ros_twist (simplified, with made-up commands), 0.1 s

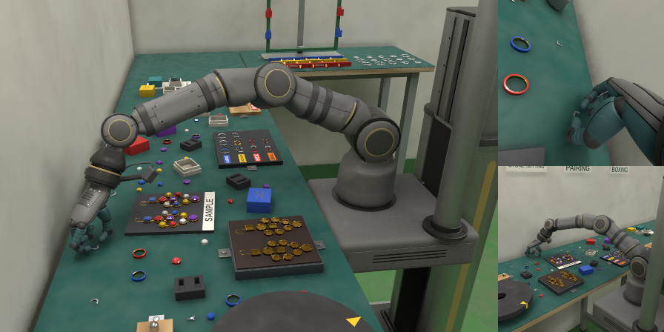R 643 194 2, 0 0 -100, 62 79 0, 10, tips 14 24 90, 14 55 91, 5 36 62. Base. Camera 447 901 504, -11 -89 -45, -99 12 0

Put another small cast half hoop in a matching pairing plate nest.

twist: {linear: {x: -0.004, y: 0.000, z: -0.019}, angular: {x: 0.00, y: 0.00, z: 0.00}}
gripper: {position: 0.009}
thumb: {thumb_x: 0.000, thumb_y: 0.000, thumb_z: 0.000}
index: {index_x: 0.000, index_y: 0.000, index_z: 0.000}
middle: {middle_x: 0.000, middle_y: 0.000, middle_z: 0.000}
cmd_vel: {linear: {x: 0.000, y: 0.000}, angular: {z: 0.00}}
